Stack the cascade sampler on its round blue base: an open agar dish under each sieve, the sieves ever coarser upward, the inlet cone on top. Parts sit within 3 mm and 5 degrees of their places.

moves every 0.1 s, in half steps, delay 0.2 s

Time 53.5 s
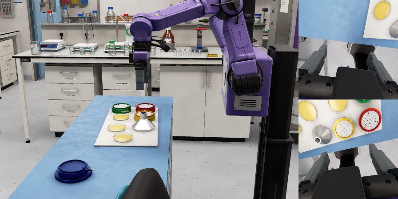C516 R495585672500600500513500599094e574510691 L495577561500600500513500599094e575506583

hold
B500500496
B500500487
B500500473
R500500504 B500500460
L499498506 B500500449
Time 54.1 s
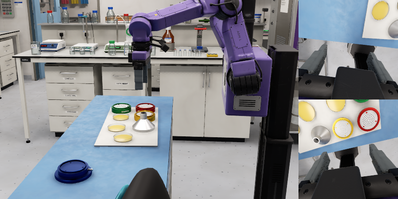C516 R496585675500600500515500599094e575510691 L494577564500600500515500599094e574506584

B500500439
L500500504 B500500432
R503500501 B500500426
B500500424
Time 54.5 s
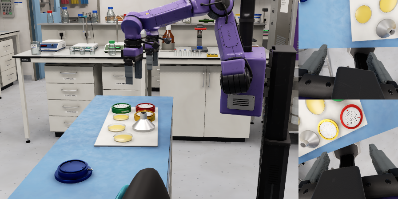C516 R508585697500600500533500594094e589510698 L484577588500600500533500594094e566506593

B500500423
B500500425
B500500429
B500500436
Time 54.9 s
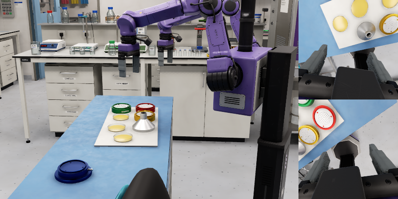C516 R527585720500600500554500584094e606510703 L479577620500600500554500584094e560506606

B500500445
B500500455
B500500467
L498500497 B500500481
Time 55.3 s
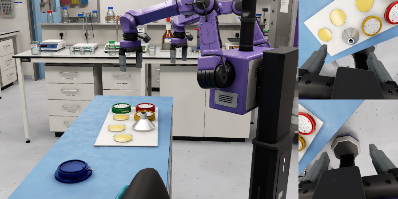C516 R544585734500600500567500574094e620510704 L480577643500600500567500574094e558506616

R496500498
L498500494
hold
hold
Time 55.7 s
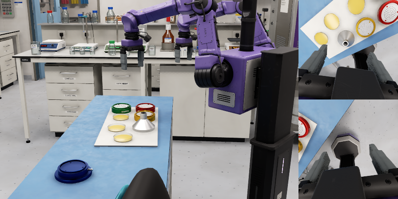C516 R547585736500600500570500572094e622510704 L481577648500600500570500572094e557506617

hold
L493524512
L485550521
L476578532
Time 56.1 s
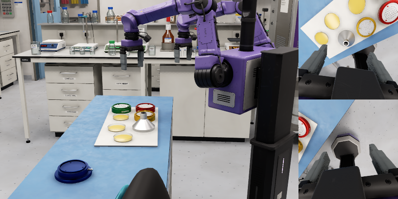C516 R547585736500600500569500572094e622510704 L480578648500600500569500572094e557506618

L471592540
L471602543
L471604543e449536550
L469602541e447542551
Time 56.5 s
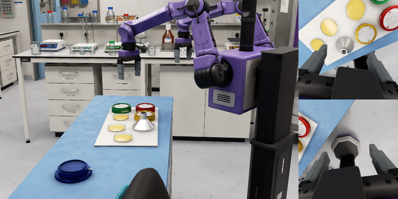C516 R547585736500600500569500572094e622510704 L475595654501600500569500572094e548510624

L469602541
L471604543
L472604542
L471602540
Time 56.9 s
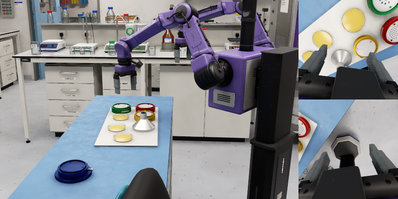C516 R547585736500600500569500572094e622510704 L470614662501600500569500572094e537519633

L472596537
L479580530
L486558523
L493532514
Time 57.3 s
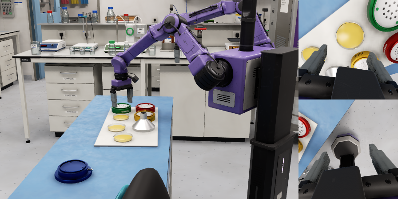C516 R547585736500600500569500572094e622510704 L465632669501600499569500572094e527530640

hold
hold
hold
hold
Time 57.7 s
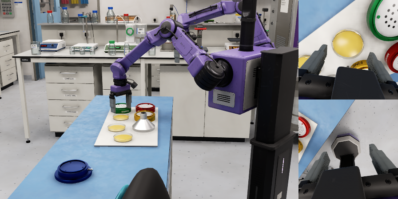C516 R547585736500600500569500572094e622510704 L464636671500600500569500572094e525533641

L497526499
L497550499e488530515
L497556499
L498540501
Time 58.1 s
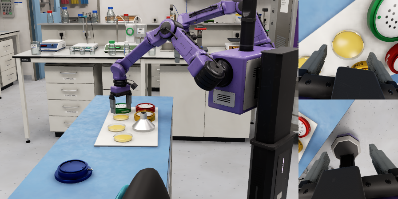C516 R547585736500600500569500572094e622510704 L463641670500600500569500572094e524535642

L498520501
hold
hold
hold
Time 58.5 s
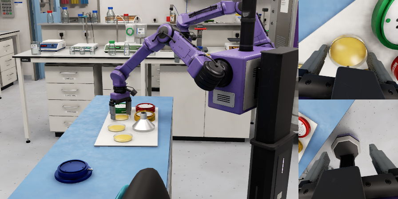C516 R547585736500600500569500572094e622510704 L463646671500600500570500572094e523539643

L500500500500500500486
hold
hold
hold
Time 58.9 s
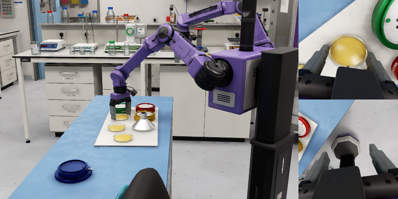C516 R547585736500600500569500572094e622510704 L463646671500600500570500572085e523539643

L500488500
L500468500500500500493
L500450500500500500504
L502438499
L502448499
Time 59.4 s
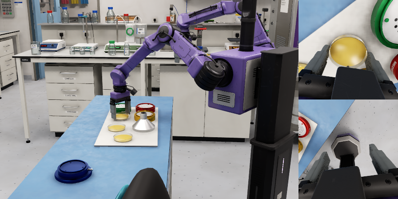C516 R547585736500600500569500572094e622510704 L463643671500600500570500572084e524536642

L500470500
L500492500
hold
L500500500
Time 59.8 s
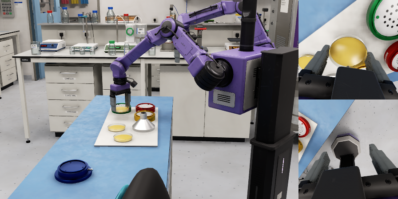C516 R547585736500600500569500572094e622510704 L463634671500600500569500572084e526532641

hold
hold
hold
hold
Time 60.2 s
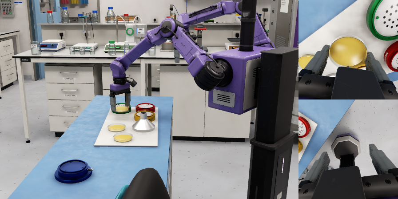C516 R547585736500600500569500572094e622510704 L463634671500600500569500572084e526532641

L495494470
L488488437
L480486403
L476490385e485472455
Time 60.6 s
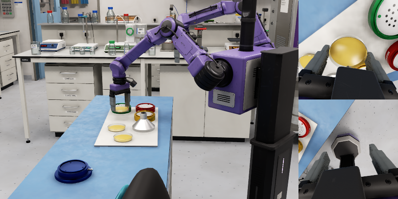C516 R547586737500600500569500572094e622510704 L462633666500600500570500572084e526530639

L472494375e481474453
L474496374
L474498374
L474500374
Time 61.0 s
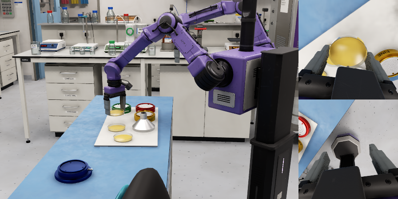C516 R547585736500600500569500572094e622510704 L457632643500600501570500572084e522525629

L474500374
L474500374
L474502374
L474502374e474502441
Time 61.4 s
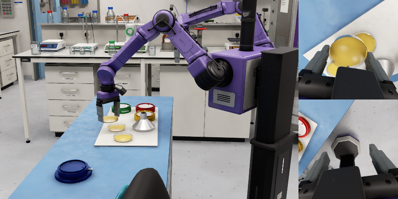C516 R547585736500600500569500572094e622510704 L453632620500600500570499572084e516523617

L474502374e475506442
L474500374
L474500374
L474502374
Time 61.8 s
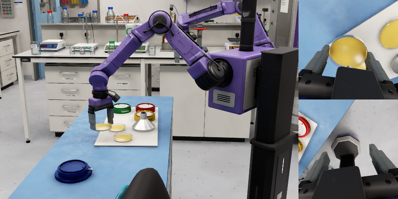C516 R547585736500600500569500572094e622510704 L448632596500600500570499572084e511524605

L474502374
L474502374
L474502374
L475504376
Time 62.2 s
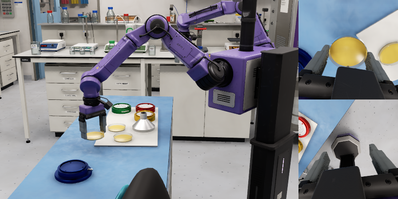C516 R547585736500600500569500572094e622510704 L443633572500600500570499572084e507527591

L472504375
L472504375
L473506377
L476510382
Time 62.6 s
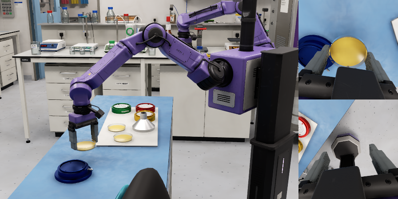C516 R547585736500600500569500572094e622510704 L438634548501600501570499572084e503535577

L480514403
L485514429
L489508462
hold
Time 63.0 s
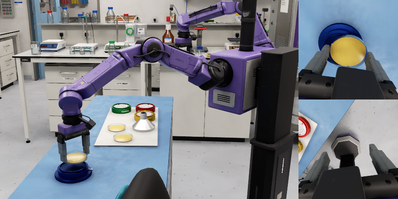C516 R547585736500600500569500572094e622510704 L434636529501600501570499572084e501546566

hold
hold
hold
L500500500
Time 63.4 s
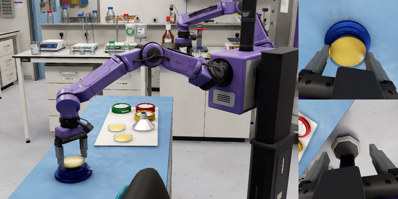C516 R547585736500600500569500572094e622510704 L434636527500600500570500572084e501548565

hold
L499504498
L498514497
L500520496
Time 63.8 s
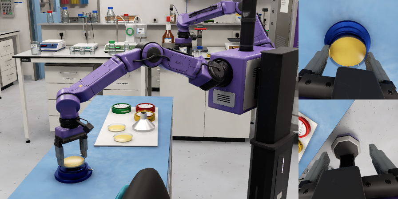C516 R547585736500600500569500572094e622510704 L434637527500600500569500572084e501548565

L498520497
L499512498
hold
L501502502
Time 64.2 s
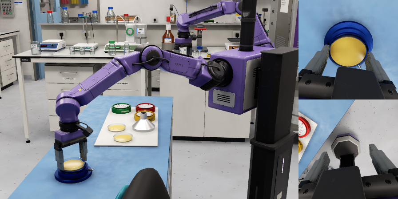C516 R547585736500600500569500572094e622510704 L433640526500600500569500572084e500551564

hold
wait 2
L500502500500500500514
hold
hold
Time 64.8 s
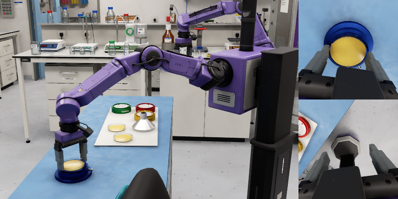C516 R547585736500600500569500572094e622510704 L433640526500600500570500572084e500551564

hold
L501484502
L501460502
L507444519500502500500e509454525
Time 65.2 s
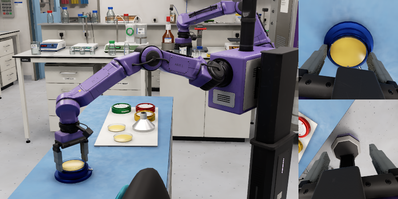C516 R547585736500600500569500572094e622510704 L433640526500600500570500572094e500550564

L523446550500504500500
L536454582500506500460
L547464603500506500460
L552472614500506500464
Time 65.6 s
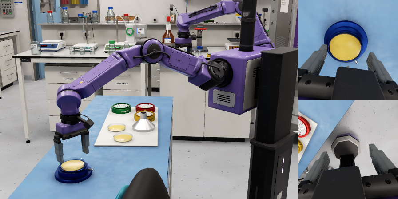C516 R547585736500600500569500572094e622510704 L435631532500600500571500571094e503539571

L554478617502506499500
L553482618501506497500
L553486618501506497500
L554488620501506497500
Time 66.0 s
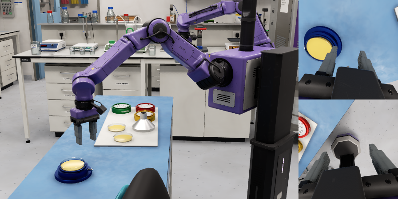C516 R547585736500600500570500572094e622510704 L445626553499600500573501568050e510524584

L554488620502508499500e546460568
L554488620502508499500
L554488620502508499500
L552488621502506499500
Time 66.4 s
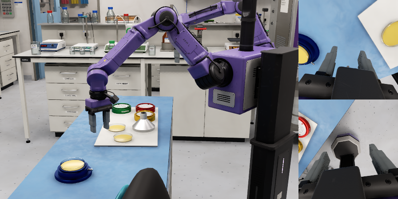C516 R547585736500600500569500572094e622510704 L454624575499600500576501565050e519516597

L552490621502506499500
L552490621501506497500
L554490620501508497500
L554490620502508499500e555490555
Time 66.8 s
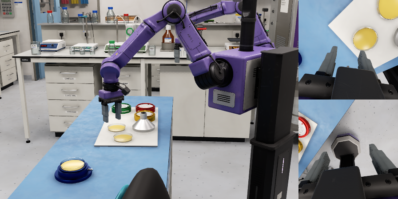C516 R547585736500600500569500572094e622510704 L463622595499600500578501562050e526512605

L554490620502508499500
L554490620502506499500
L552492621502506499500
L553498623502506499500
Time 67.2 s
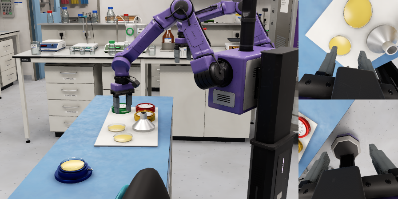C516 R547585736500600500569500572094e622510704 L473619620499600500581501558050e539510618

L553506623502508499500
L554514620502508499500
L553524618502508499500e512514533
L549540613502506499500e487516525
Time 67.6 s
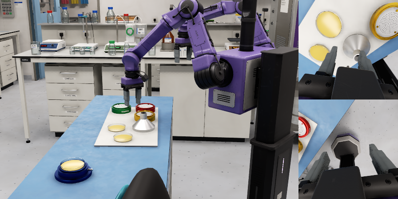C516 R547585736500600500569500572094e622510704 L482619639499600500583501555050e545511625

L546556604502506499500e466522522
L535564584502506499500e462528527
L524564556502508499500e468530528
L512550530e476524522
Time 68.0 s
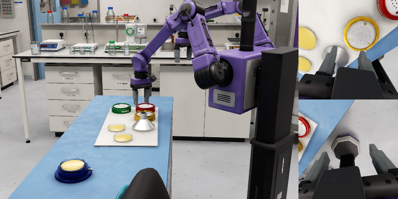C516 R547585736500600500569500572094e622510704 L491626660499600499585501552050e545514631

Le486512511
L502508503
hold
hold
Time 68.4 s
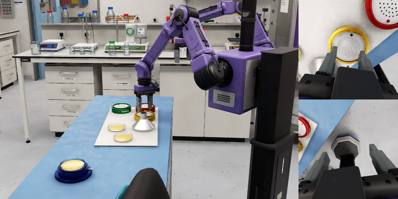C516 R547585736500600500569500572094e622510704 L494635668500600499587501549050e541518635

hold
L499514503502502499500
L498528501
L500530500
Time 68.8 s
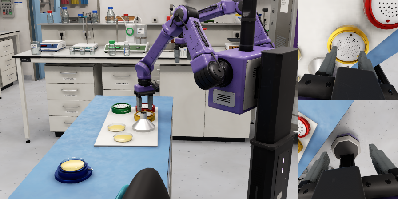C516 R547585736500600500569500572094e622510704 L494636668500600500587500549050e540519635

L500522500
L500512500
L500504500500500500521
hold
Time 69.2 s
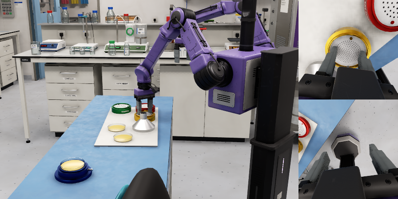C516 R547585736500600500569500572094e622510704 L494641668500600500588500548050e537521637

hold
L500500500
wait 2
L500496500
L500480500
L500458500
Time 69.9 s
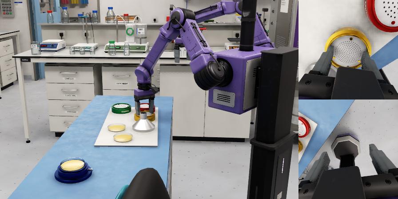C516 R547585736500600500569500572094e622510704 L494641668500600500588500548065e537521637

L502442499
L502438499
L502458499
L500480500
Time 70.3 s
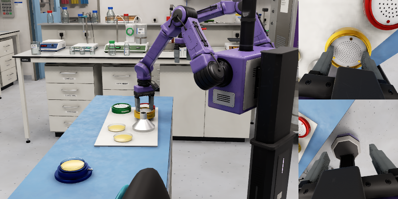C516 R547585736500600500569500572094e622510704 L494633668500600500588500548065e541517633

hold
hold
hold
hold
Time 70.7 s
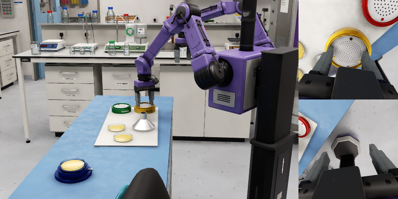C516 R547585736500600500569500572094e622510704 L494630668500600500588500548065e542516632

hold
hold
hold
hold
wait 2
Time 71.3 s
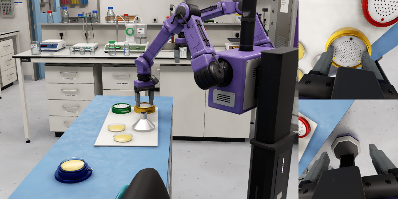C516 R547585736500600500569500572094e622510704 L494630668500600500588499548065e542516632

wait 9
L494472487
L487446468e521476470
L473432436
L463440410
L454456392
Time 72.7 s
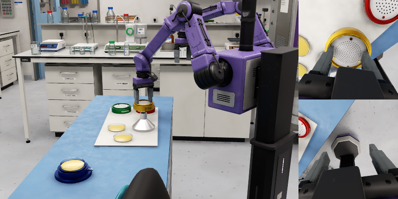C516 R547586736500600500569500572094e622510704 L492624664500600500588500548065e544514629

L450472385
L447486382
L447494382
L448500379498500501500
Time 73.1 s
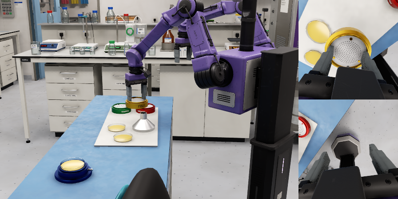C516 R547585736500600500569500572094e622510704 L482616641500600501588499548065e542508614

L448506379
L448508379e465506453
L447510382
L447512382
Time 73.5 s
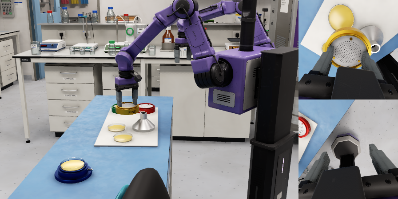C516 R547585736500600500569500572094e622510704 L473616619500600501588499548065e535507604

L449512381e459516467
L448512379e458518482
L448510379e456522483
L448510379e454526470
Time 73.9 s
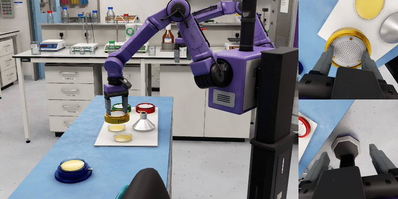C516 R547585736500600500569500572094e622510704 L463619597500600501588499548065e528510597

L446512380e452532469
L448512379e450536463
L448512379
L448512379
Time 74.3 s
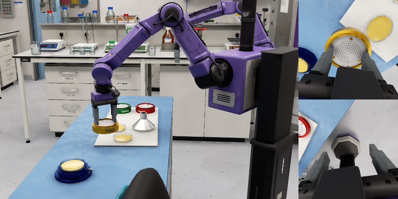C516 R547585736500600500569500572094e622510704 L454621574501600501588499548065e519516590

L446512380
L446514380
L448514379
L449518381
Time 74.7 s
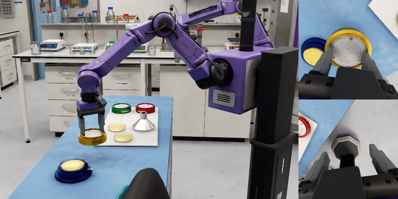C516 R547585736500600500569500572094e622510704 L444624552501600501588499548065e511525578

L451518387
L459520407
L470518431
L484510460
